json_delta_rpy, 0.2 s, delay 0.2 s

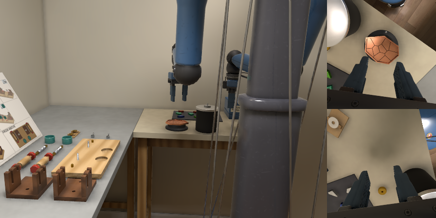R 465 -43 116, -1 0 -100, -95 30 1, 45. L 430 216 147, 0 0 -100, -31 95 0, 48. Base. Camera -934 331 409, 97 -3 -22, -3 -100 3

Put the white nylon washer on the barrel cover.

{"right": {"position": {"x": 11.2, "y": -24.9, "z": -13.6}, "rotation": {"roll": 0.4, "pitch": -0.2, "yaw": 7.6}}}
